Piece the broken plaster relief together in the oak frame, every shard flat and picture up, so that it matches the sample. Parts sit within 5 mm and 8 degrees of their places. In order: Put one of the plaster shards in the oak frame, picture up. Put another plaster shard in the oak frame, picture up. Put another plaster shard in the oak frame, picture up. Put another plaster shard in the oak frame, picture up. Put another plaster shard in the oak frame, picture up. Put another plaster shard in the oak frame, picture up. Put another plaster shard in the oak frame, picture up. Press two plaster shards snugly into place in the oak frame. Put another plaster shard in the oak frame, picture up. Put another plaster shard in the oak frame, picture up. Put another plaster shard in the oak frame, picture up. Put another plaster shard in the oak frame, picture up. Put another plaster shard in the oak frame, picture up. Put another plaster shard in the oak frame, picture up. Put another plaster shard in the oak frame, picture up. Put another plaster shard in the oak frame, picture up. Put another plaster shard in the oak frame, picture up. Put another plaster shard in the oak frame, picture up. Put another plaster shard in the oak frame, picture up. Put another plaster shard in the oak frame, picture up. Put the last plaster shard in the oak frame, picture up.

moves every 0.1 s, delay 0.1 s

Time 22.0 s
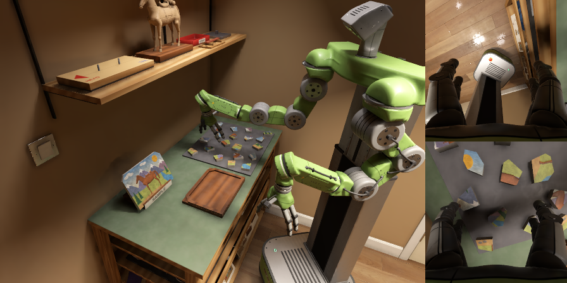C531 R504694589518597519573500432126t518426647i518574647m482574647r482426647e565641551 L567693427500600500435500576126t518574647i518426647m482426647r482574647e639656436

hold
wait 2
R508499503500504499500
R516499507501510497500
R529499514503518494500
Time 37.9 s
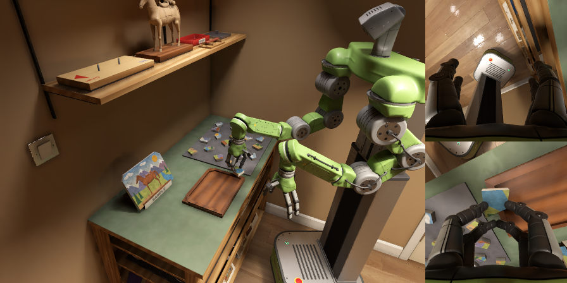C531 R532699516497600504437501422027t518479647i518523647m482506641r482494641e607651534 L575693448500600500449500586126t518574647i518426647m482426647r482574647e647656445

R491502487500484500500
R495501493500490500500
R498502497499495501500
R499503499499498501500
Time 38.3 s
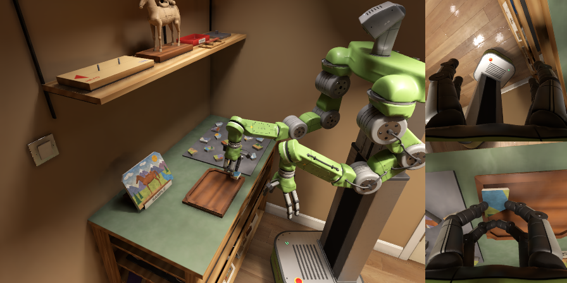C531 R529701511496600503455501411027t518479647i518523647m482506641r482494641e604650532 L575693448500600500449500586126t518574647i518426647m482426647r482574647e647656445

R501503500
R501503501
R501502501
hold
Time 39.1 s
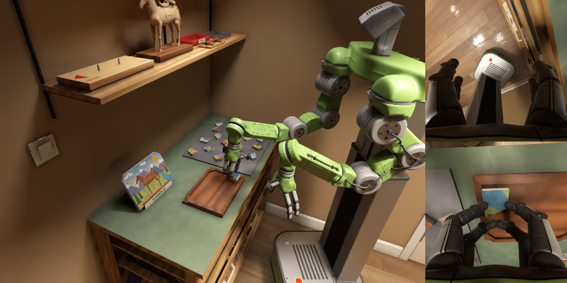C531 R528702510496600502456500410027t518479647i518523647m482506641r482494641e604651532 L575693448500600500449500586126t518574647i518426647m482426647r482574647e647656445

R502500501
R503501501500501500500
R503504501
R502506500
R501507500
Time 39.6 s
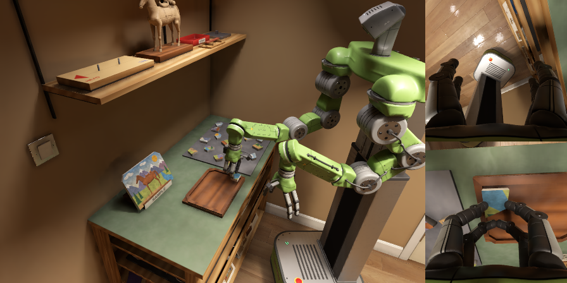C531 R529704511496600503455500411027t518479647i518523647m482506641r482494641e605652532 L575693448500600500449500586126t518574647i518426647m482426647r482574647e647656445

R501507500
R502506501
R503505501
R504503501
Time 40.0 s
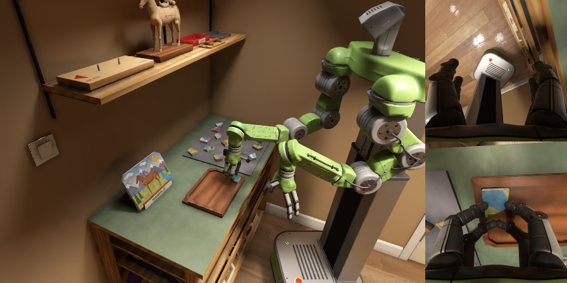C531 R529707511496600502455500411027t518479647i518523647m482506641r482494641e605654532 L575693448500600500449500586126t518574647i518426647m482426647r482574647e647656445

R504501501
hold
hold
hold
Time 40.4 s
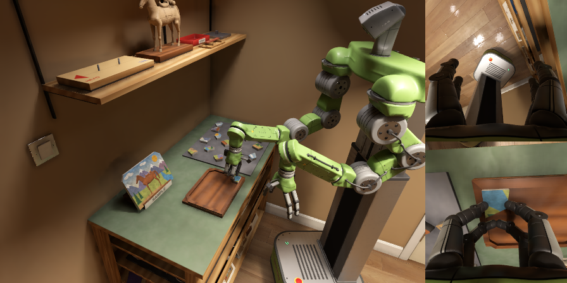C531 R530707511496600502455500411027t518479647i518523647m482506641r482494641e606654533 L575693448500600500449500586126t518574647i518426647m482426647r482574647e647656445

R502499501t501511496i500481493m500500499r500500499
Rt501494499i500501498m500519504r500481504
R502498500t501482500i500516499m500532505r500468505
R502496500t500479500i500519500m500531505r500469505
R501492501t500485500
R501488503500501501500t500495500i500508500m500509500r500491500
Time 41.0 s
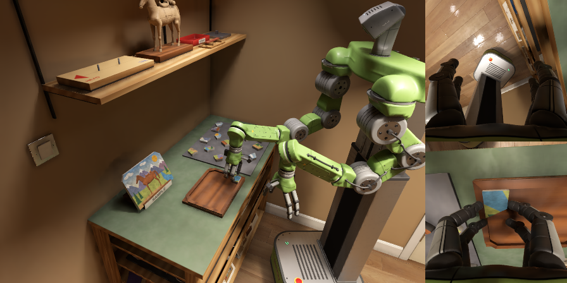C531 R530706511496600502455500411058t519462647i518536647m482534647r482466647e606654533 L575693448500600500449500586126t518574647i518426647m482426647r482574647e647656445

R501485507500504500500i500502500
R505485523500514500500
R509487542500525500500i500499500
R512492556500533500500
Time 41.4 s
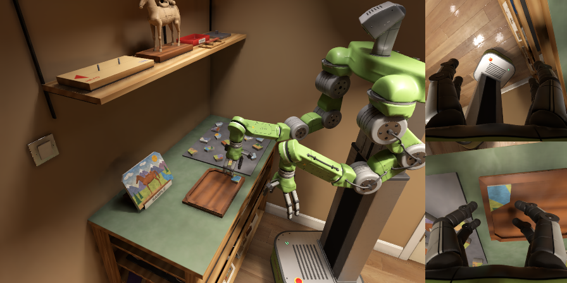C531 R531701518495600503443500418065t519460647i518541647m482540647r482460647e609653536 L575693448500600500449500586126t518574647i518426647m482426647r482574647e647656445

R513496563500536500500
R513500565501537499500e511502518
R513500565501538499500e508501517
R513500564501539499500e506502517
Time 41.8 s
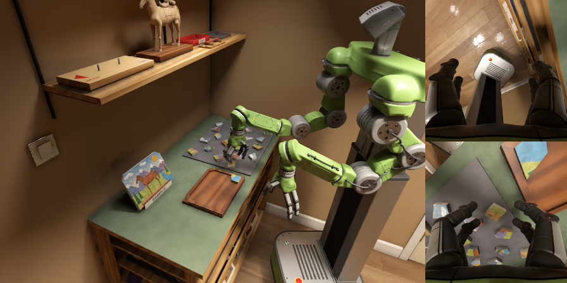C531 R536699544497600504409500458064t519460647i518540647m482540646r482460646e613654544 L575693448500600500449500586126t518574647i518426647m482426647r482574647e647656445

R513500565501539500500e503503517
R513500565501538500500e500501518
R514500563501536500500
R513501556501533500500
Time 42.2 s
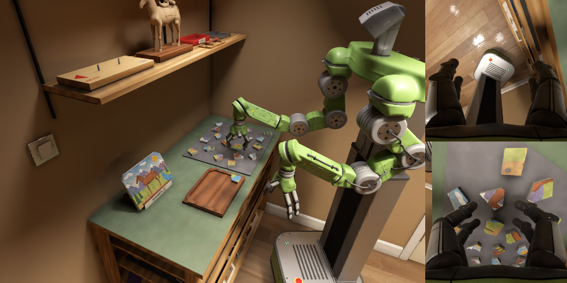C531 R541699571500600505401500513064t519460647i518540647m482540646r482460646e614655552 L575693448500600500449500586126t518574647i518426647m482426647r482574647e647656445

R510504547501528500500
R507510532501519500500
R504515518501511500500
R502513508501505500500
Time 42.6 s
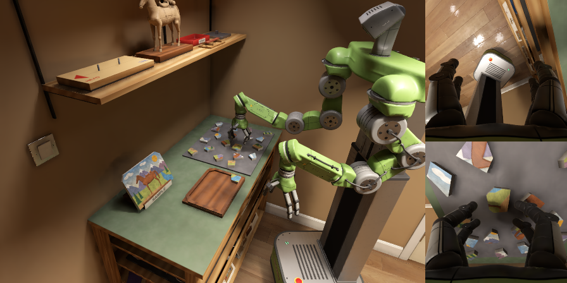C531 R545703589502600504411500546064t519460647i518540647m482540646r482460646e612657557 L575693448500600500449500586126t518574647i518426647m482426647r482574647e647656445

R501507503
R501504500500500500500
R501503499
R501502499
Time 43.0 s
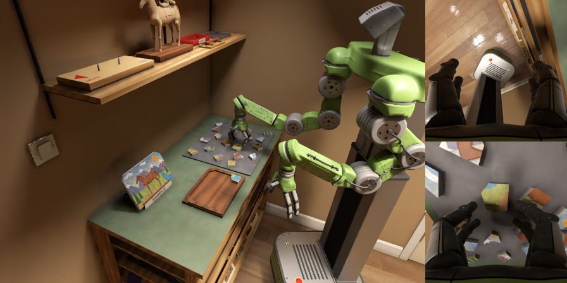C531 R545706591503600504413500549064t519460647i518540647m482540646r482460646e612659557 L575693448500600500449500586126t518574647i518426647m482426647r482574647e647656445

hold
hold
hold
R501504500t500506500i500494500m500494500r500506500
R501508500t500511500i500489500m500489500r500511500
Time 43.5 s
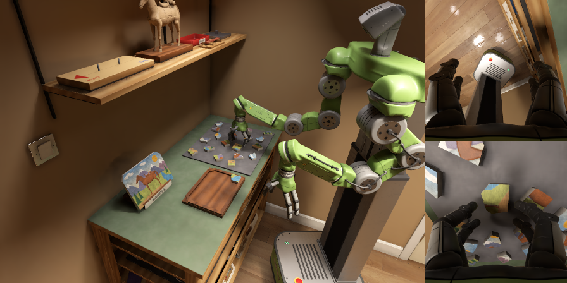C531 R545707590503600505413500549064t519460647i518540647m482540646r482460646e612659557 L575693448500600500449500586126t518574647i518426647m482426647r482574647e647656445

R501509500t500512500i500488500m500488500r500512500
R501506500t500512500i500488500m500488500r500512500
R501503500t500512500i500487500m500488500r500512500
Rt500503499i500495499m500496499r500504499
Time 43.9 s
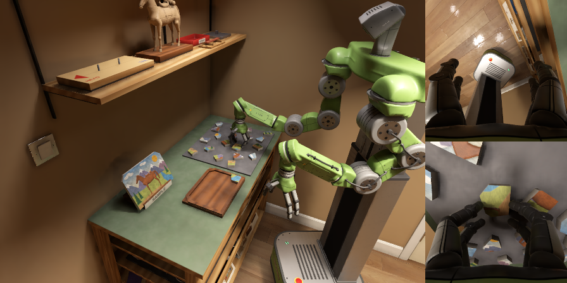C531 R545710591503600505413500549041t519472647i518529647m482527647r482473647e613660557 L575693448500600500449500586126t518574647i518426647m482426647r482574647e647656445

Rt500505498i500492497m500495498r500505498
R501502499t500509497i500487496m500491497r500509497
Rt500510498i500486497m500490498r500510498
Rt500511498i500485497m500491498r500509498
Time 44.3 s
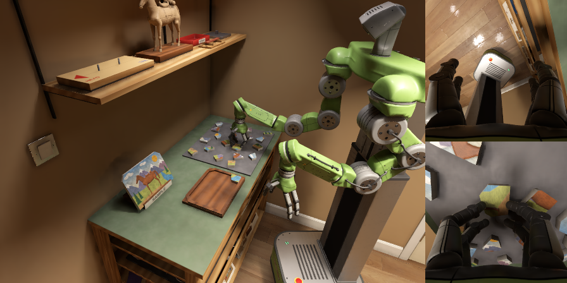C531 R545710591502600505413500549033t519476646i518525646m482518645r482482644e613660557 L575693448500600500449500586126t518574647i518426647m482426647r482574647e647656445

Ri500484496m500494498r500506498
Rt500512496i500483495m500495498r500505498
R501501499t500513496i500481494m500495498r500505498
R501494499
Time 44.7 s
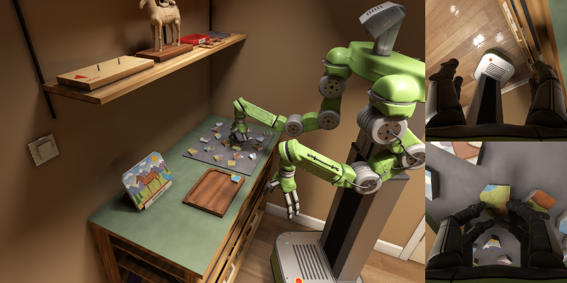C531 R545710591502600505413500549033t519476647i518525647m482510642r482490642e613660557 L575693448500600500449500586126t518574647i518426647m482426647r482574647e647656445

R501485497500498500500t500515495i500478493m500496499r500504499
R498475487500488500500t500516495i500477492m500496499r500504499
R496472473500476500500t500517494i500476491m500495498r500505498
R494480462500465500500i500474491m500495498r500505498
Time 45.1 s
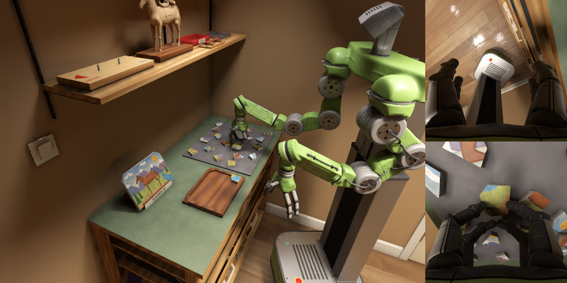C531 R544703587502600505408500538033t519477647i518525647m482507641r482493641e613657555 L575693448500600500449500586126t518574647i518426647m482426647r482574647e647656445

R492492455500459500500t500518493i500473489m500494497r500506497e505491485 Le500501500
R491499453500457499500t500519493i500472489m500493497r500507497
R491500453500456499500t500520492i500471488m500492496r500508496
R491500453499456500500
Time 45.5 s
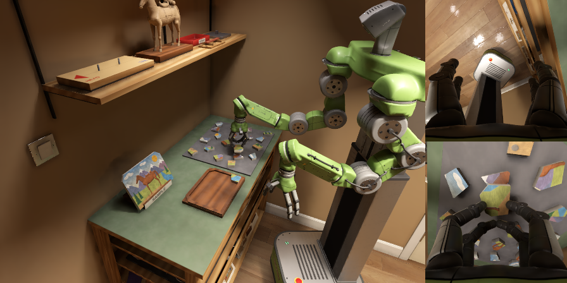C531 R540699568499600506402500479032t519477647i518525647m482506641r482494641e615654549 L575693448500600500449500586126t518574647i518426647m482426647r482574647e647656445

R491499454499457500500
R492499453499457500500
R492499453500456500500
R491499453499456500500
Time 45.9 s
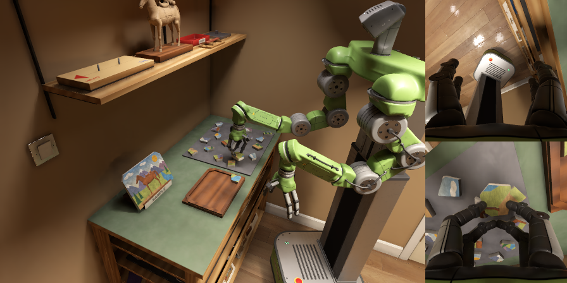C531 R536700548496600504435501424032t519477647i518525647m482506641r482494641e614653544 L575693448500600500449500586126t518574647i518426647m482426647r482574647e647656445

R491499454499456500500
R491499454499457500500
R491499454499457501500
R492499454499456501500
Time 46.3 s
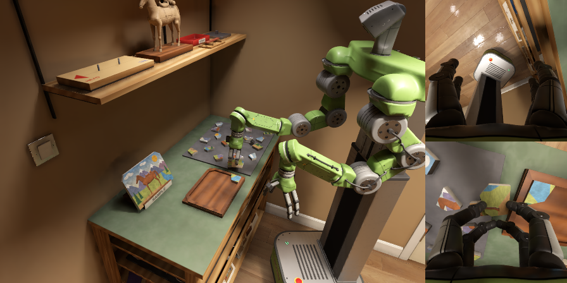C531 R532700528495600501495501400032t519477647i518525647m482506641r482494641e610650538 L575693448500600500449500586126t518574647i518426647m482426647r482574647e647656445

R491499454500456500500
R491499454500457500500
R491499455499458500500
R492499460499462500500
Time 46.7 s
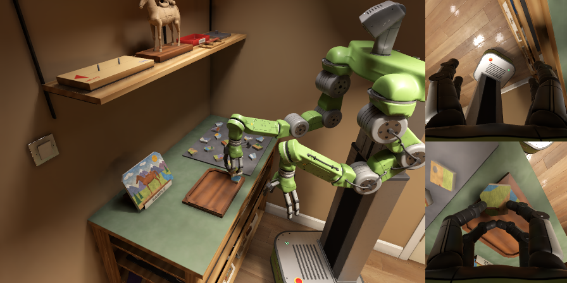C531 R528700508496600498556501417032t519477647i518525647m482506641r482494641e603647531 L575693448500600500449500586126t518574647i518426647m482426647r482574647e647656445

R494499466499467501500
R496500474499475501500
R497501481499482500500
R498501489499489500500
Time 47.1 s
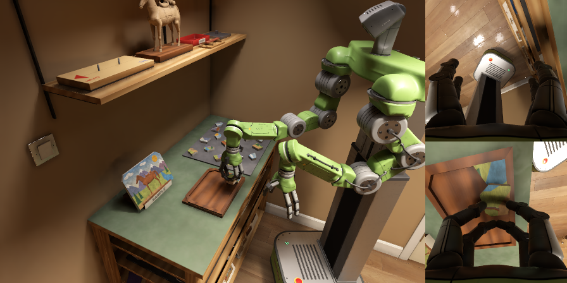C531 R526700494498600496586500450032t519477647i518525647m482506641r482494641e598644525 L575693448500600500449500586126t518574647i518426647m482426647r482574647e647656445

R500502495499494501500
R500503499500498501500
R500503500
R501502501
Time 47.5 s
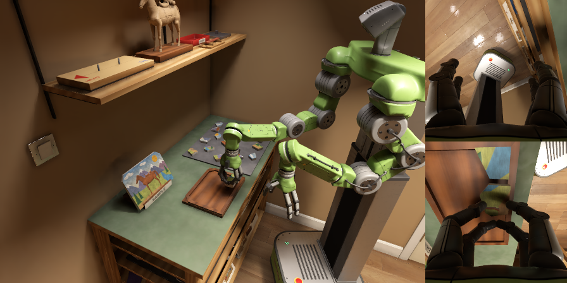C531 R525701491498600496590500457032t519477647i518525647m482506641r482494641e597644525 L575693448500600500449500586126t518574647i518426647m482426647r482574647e647656445

R501501501
hold
R501500501
hold
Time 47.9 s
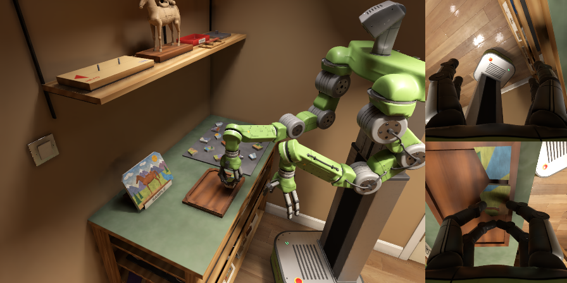C531 R525702492498600496590500457032t519477647i518525647m482506641r482494641e598644525 L575693448500600500449500586126t518574647i518426647m482426647r482574647e647656445

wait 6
R501500502500499500500
R501501503
R501504502
R501507501
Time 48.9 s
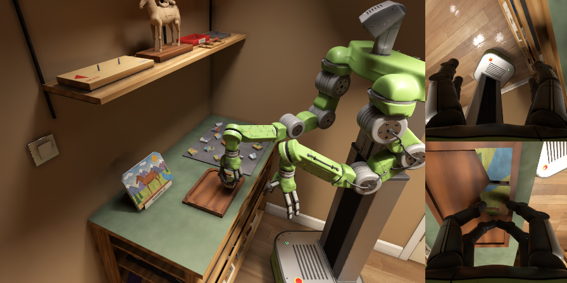C531 R525703492498600496590500457032t519477647i518525647m482506641r482494641e598645525 L575693448500600500449500586126t518574647i518426647m482426647r482574647e647656445

R501508500
R501507500
R503506501
R504504502
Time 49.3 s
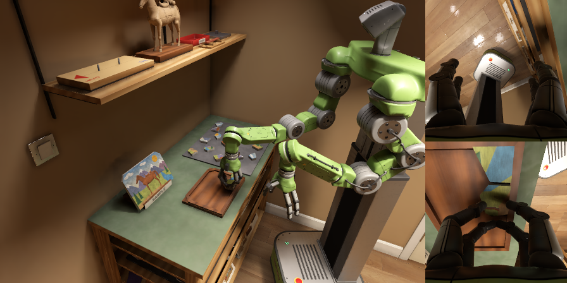C531 R525706492498600496590500457032t519477647i518525647m482506641r482494641e598646525 L575693448500600500449500586126t518574647i518426647m482426647r482574647e647656445

R504503502
R503501502
hold
hold
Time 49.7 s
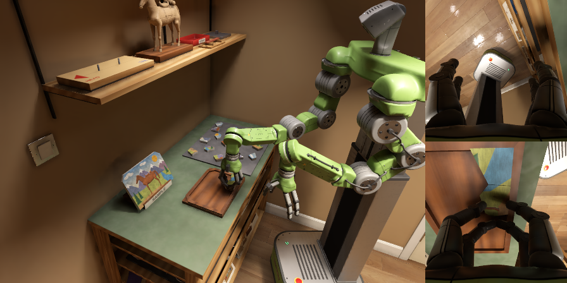C531 R526707493497600496590501457032t519477647i518525647m482506641r482494641e599647526 L575693448500600500449500586126t518574647i518426647m482426647r482574647e647656445

hold
Rt500517494i500474490m500496498r500504498
R502499501t500504498i500489496m500510503r500490503
Rt500490499i500507499m500527505r500473505
R502498501t500485500i500514499m500532505r500468505
R501495501t500484500i500518500
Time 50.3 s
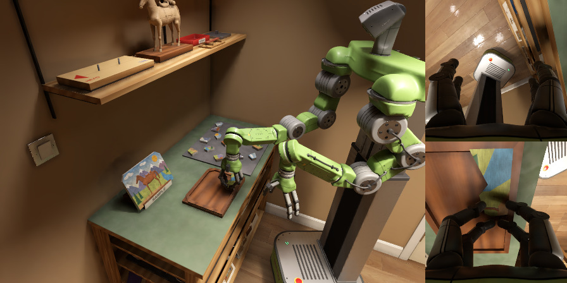C531 R526707493498600496590500457037t519472646i518525646m482520645r482480645e599647526 L575693448500600500449500586126t518574647i518426647m482426647r482574647e647656445

R501493501t500491501i500512501
R500489502t500497500i500504500
R498485507500503500500
R493484523499510500500t500501500
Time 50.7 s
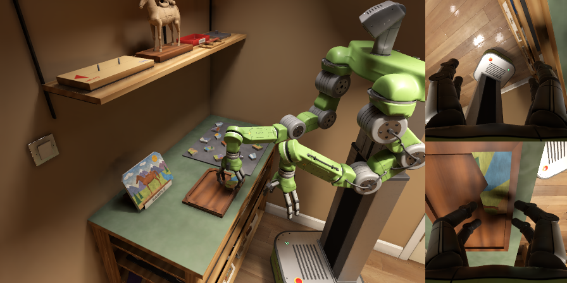C531 R526704494498600496590500457063t519460647i518540647m482538646r482462646e599645526 L575693448500600500449500586126t518574647i518426647m482426647r482574647e647656445

R487488541500518500500
R482493554500523500500
R480497559500526500500
R480499562500527500500
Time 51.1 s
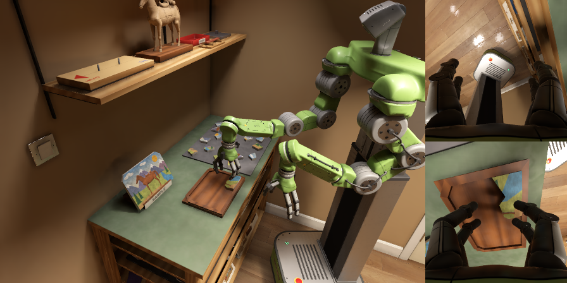C531 R520700511496600496575500434062t519461647i518539646m482539646r482461646e596645534 L575693448500600500449500586126t518574647i518426647m482426647r482574647e647656445

R480499562500527500500
R479499562501527500500
R479499561501527500500
R480499561501527500500
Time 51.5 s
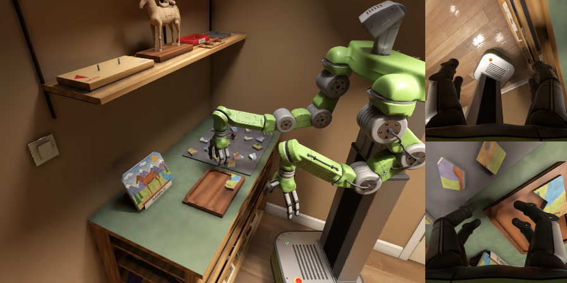C531 R510700538496600497543499410062t519461647i518539646m482539646r482461646e588644543 L575693448500600500449500586126t518574647i518426647m482426647r482574647e647656445

R480499561501527501500
R480499561501527501500
R480499559501526501500
R482501553501523501500
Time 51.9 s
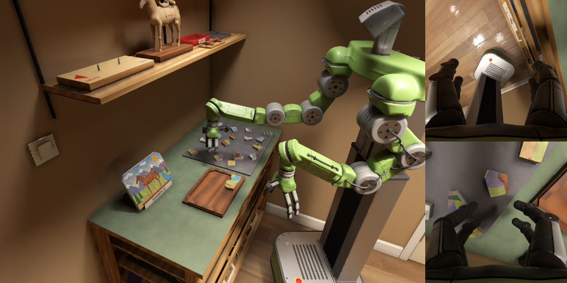C531 R501700564496600499504500400062t519461647i518539646m482539646r482461646e579639555 L575693448500600500449500586126t518574647i518426647m482426647r482574647e647656445

R485504543500519501500
R490509530500514501500
R495513517501508501500
R499512506501503501500
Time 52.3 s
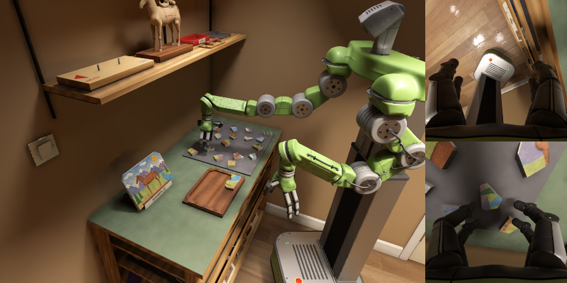C531 R495703581496600500478499402062t519461647i518539646m482539646r482461646e572634562 L575693448500600500449500586126t518574647i518426647m482426647r482574647e647656445

R500508501
R501505499
R500503499
hold
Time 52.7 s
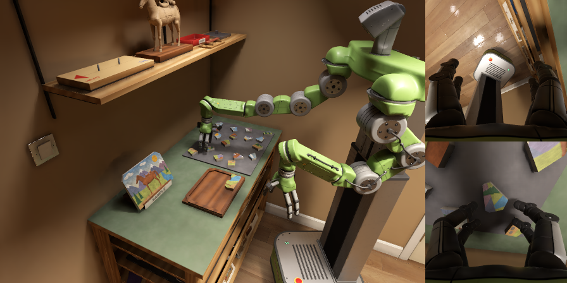C531 R494706582495600501477500403062t519461647i518539646m482539646r482461646e572635562 L575693448500600500449500586126t518574647i518426647m482426647r482574647e647656445

R501500499
hold
hold
hold
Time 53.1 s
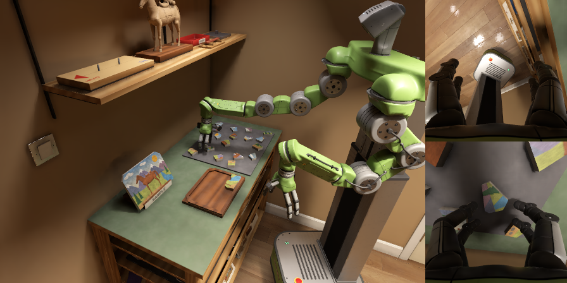C531 R494707582495600501477500403062t519461647i518539646m482539646r482461646e572635562 L575693448500600500449500586126t518574647i518426647m482426647r482574647e647656445

hold
hold
R502499498
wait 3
R502503499500501500500t500506500i500494500m500494500r500506500
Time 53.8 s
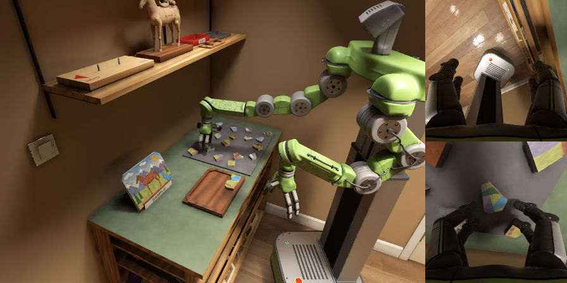C531 R494707582495600501477500403062t519461647i518539646m482539646r482461646e572635562 L575693448500600500449500586126t518574647i518426647m482426647r482574647e647656445

R502507499t500511500i500489500m500489500r500511500
R502507499t500512500i500488500m500488500r500512500
R501505500t500512500i500488500m500488500r500512500
Rt500512500i500488500m500488500r500512500
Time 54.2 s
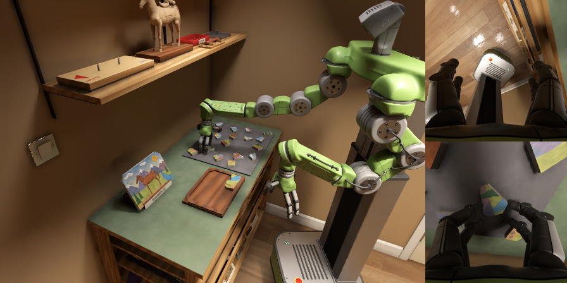C531 R494710582495600501477500403038t519473647i518527646m482527646r482473646e572636562 L575693448500600500449500586126t518574647i518426647m482426647r482574647e647656445

R502500499t500503500i500497500m500497500r500503500
Rt500508497i500489497m500490497r500510497
Rt500509497i500488496m500490497r500510497
Rt500510497i500487496m500489497r500511497
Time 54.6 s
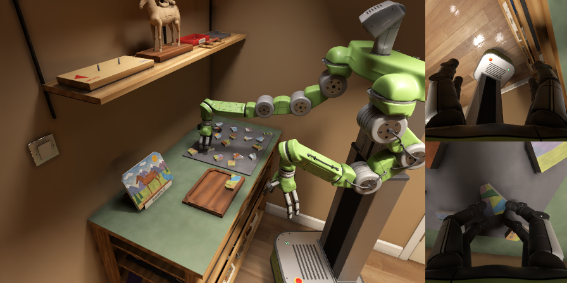C531 R494710582495600501477500403031t519477647i518524646m482517645r482483645e572636562 L575693448500600500449500586126t518574647i518426647m482426647r482574647e647656445

Rt500511497i500485496m500492498r500508498
Rt500512496i500484495m500495498r500505498
Rt500513496i500483495m500496498r500504498
R502500499t500514495i500481494m500496498r500504498
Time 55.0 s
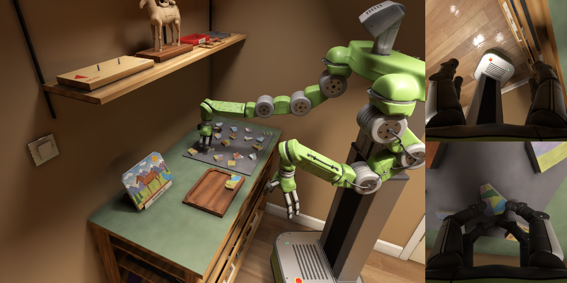C531 R494710582495600501477500403031t519477647i518524646m482509642r482491642e572636562 L575693448500600500449500586126t518574647i518426647m482426647r482574647e647656445

R502494499t500515495i500480493m500496498r500504498
R503485497500499500500t500516494i500478492m500496498r500504498
R505474485500495500500t500517494i500477491m500495498r500505498
R511470470500489500500t500518494i500476491m500495498r500505498
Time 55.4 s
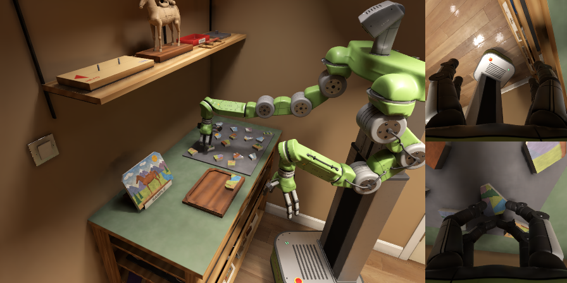C531 R495704579495600501479500402031t519477647i518524647m482507641r482493641e574637560 L574693448500600500449500586126t518574647i518426647m482426647r482574647e647656445

R516479454501483500500t500519493i500474490m500494497r500506497
R520492443500479500500i500473489m500493497r500507497
R521499438500477499500t500520492i500472488m500492496r500508496
R520500437500476499500
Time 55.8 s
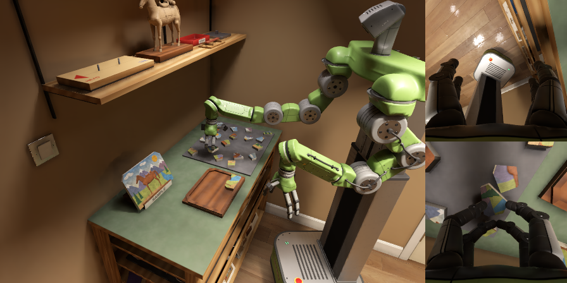C531 R503699557494600500508501400031t519477647i518524647m482506641r482494641e583643550 L575693448500600500449500586126t518574647i518426647m482426647r482574647e647656445

R520500437500476499500
R521500438500476499500
R521500438499476499500
R520500439499476499500
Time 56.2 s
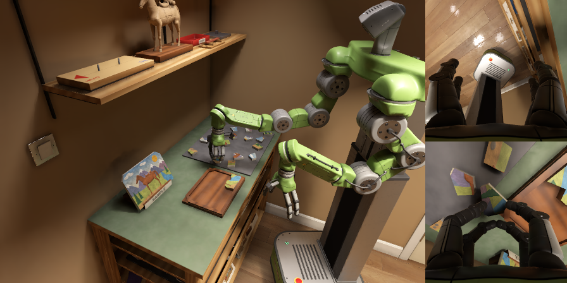C531 R511699531495600498542501409031t519477647i518524647m482506641r482494641e591647539 L575693448500600500449500586126t518574647i518426647m482426647r482574647e647656445

R518500445500479499500
R516500453500482500500
R512500464499487500500
R509501475499490499500
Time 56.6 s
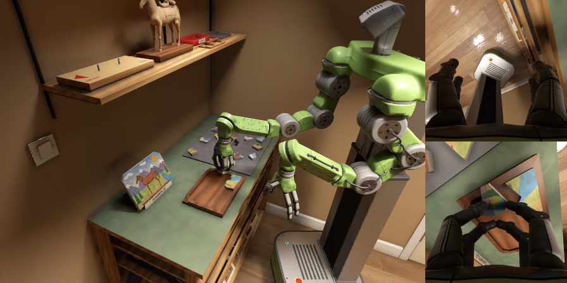C531 R518699511495600498564501423031t519477647i518524647m482506641r482494641e595648532 L575693448500600500449500586126t518574647i518426647m482426647r482574647e647656445

R506502486499494499500
R504503493499497500500
R502503498
R501503500
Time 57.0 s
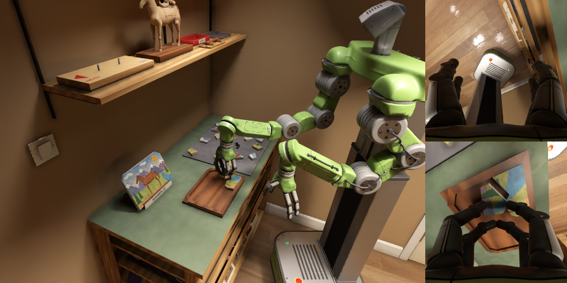C531 R519701506496600496569500427031t519477647i518524647m482506641r482494641e595648530 L575693448500600500449500586126t518574647i518426647m482426647r482574647e647656445

R501502500
R501502500
hold
hold
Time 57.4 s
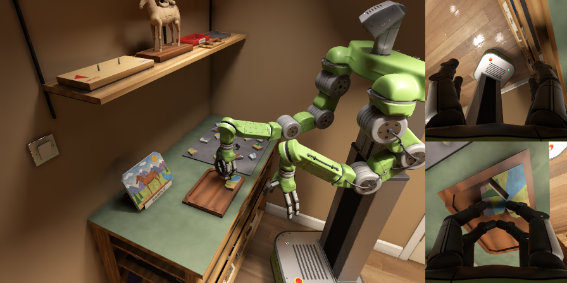C531 R519702506496600496568500427031t519477647i518524647m482506641r482494641e595649530 L575693448500600500449500586126t518574647i518426647m482426647r482574647e647656445

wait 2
R501500501
hold
R501500501
hold
R501499501
hold
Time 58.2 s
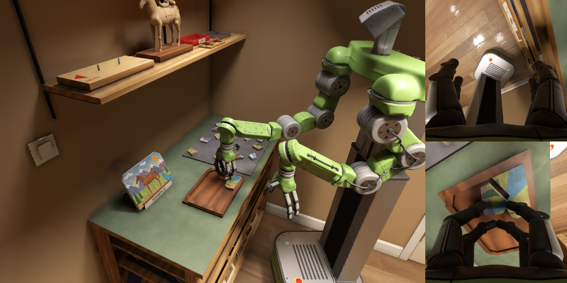C531 R519702507496600496568500427031t519477647i518524647m482506641r482494641e595649530 L575693448500600500449500586126t518574647i518426647m482426647r482574647e647656445

hold
R501500501
R501501501
R501504501
R501507500
R501508500
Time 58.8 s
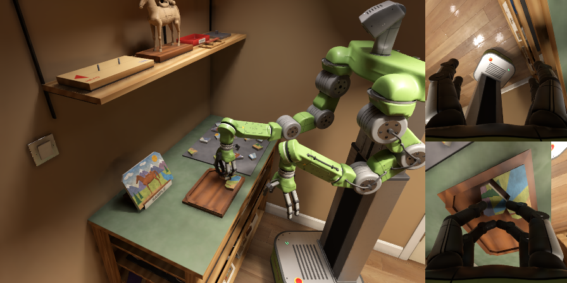C531 R519704507496600496568500427031t519477647i518524647m482506641r482494641e596650531 L575693448500600500449500586126t518574647i518426647m482426647r482574647e647656445

R501507500
R504504501
R508502500
R507501500
